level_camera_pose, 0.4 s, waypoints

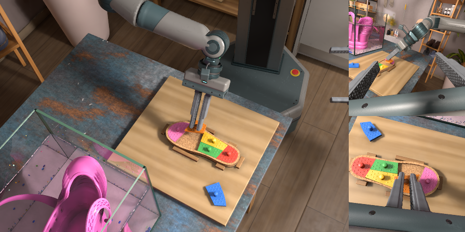R -10 1033 621, -25 82 -51, -90 0 43, 13. L 371 864 660, -99 7 12, 8 -38 92, 128. Camera 1124, -6 84 54, 100 7 0
R498758405475582449410500543013 L593716415401507512508462592128

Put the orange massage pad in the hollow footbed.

R495763405473582450412500547000
